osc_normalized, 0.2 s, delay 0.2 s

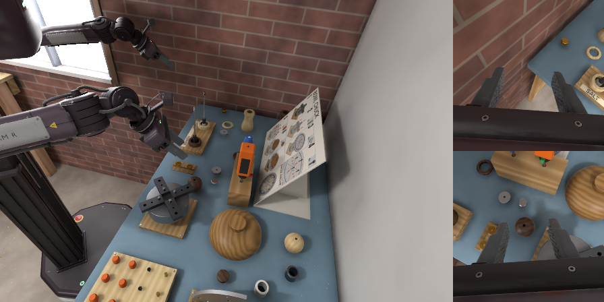R 404 -305 214, 61 -10 -79, -17 -99 0, 50. L 524 232 240, 75 0 -67, 0 -100 0, 60. Base. Camera 267 -805 680, 37 64 -67, 90 -44 8

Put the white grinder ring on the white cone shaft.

[-0.021, -0.060, 0.029, 0.002, -0.001, -0.013, 0.09, -0.001, 0.003, -0.002, 0.000, 0.000, 0.000, -0.08, 0.000, 0.000, 0.000]
